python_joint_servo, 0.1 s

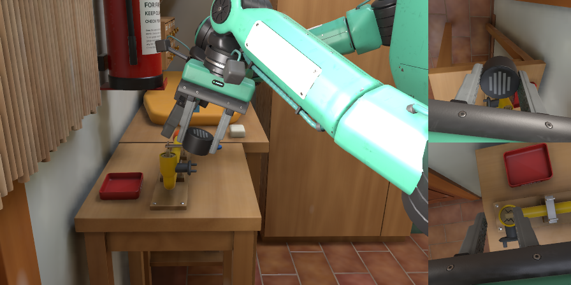R joints 65 30 -63 105 -137 99 70, 659 -131 179, 48 -8 -87, -18 -98 -1, 36. L joints 70 23 -61 101 -121 100 139, 627 49 212, 30 -11 -95, 91 -27 32, 45. Torso joints 635. Base. Camera 732 661 428, -20 -92 -33, -98 21 1
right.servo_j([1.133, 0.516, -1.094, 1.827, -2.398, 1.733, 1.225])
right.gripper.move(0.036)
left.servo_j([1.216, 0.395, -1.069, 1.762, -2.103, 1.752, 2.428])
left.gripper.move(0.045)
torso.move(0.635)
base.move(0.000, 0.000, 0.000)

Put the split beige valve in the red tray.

right.servo_j([1.112, 0.531, -1.101, 1.830, -2.412, 1.710, 1.223])
left.gripper.move(0.036)
